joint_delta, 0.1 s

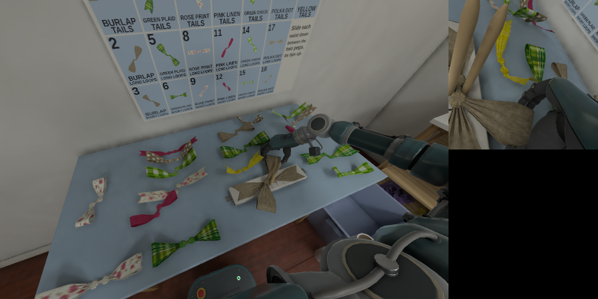R joints 55 86 -71 101 119 -49 -56, 447 -346 889, -2 5 -100, 58 81 3, 59, tips 15 9 125, 24 82 125, 6 84 125, -10 43 56, -22 41 51. Torso joints 689. Base. Head -17 49. Camera 127 -29 1408, 63 -19 -75, -30 -96 0

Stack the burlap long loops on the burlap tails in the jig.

R502503502504499497504504t500498500i500502500m500502500r500500500l501499501 B500500500
